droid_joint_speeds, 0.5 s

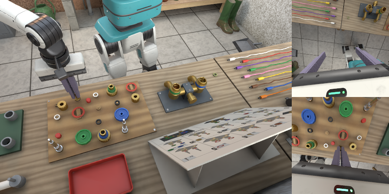R joints 117 90 -120 115 -92 87 -138, 348 -443 904, 0 0 -100, -28 -96 0, 5. L joints 144 50 -106 108 131 -104 59, 341 228 1179, 0 0 -100, 0 -100 0, 128. Torso joints 355. Base. Camera 771 -459 1429, -43 36 -83, 57 82 6

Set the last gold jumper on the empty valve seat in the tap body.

[0.02, -0.57, 0.11, -0.06, 0.28, -0.01, 0.44, 1.00, 0.00, 0.00, 0.00, 0.00, 0.00, 0.00, 0.00, 0.00, -0.001, 0.000, 0.000, 0.000]
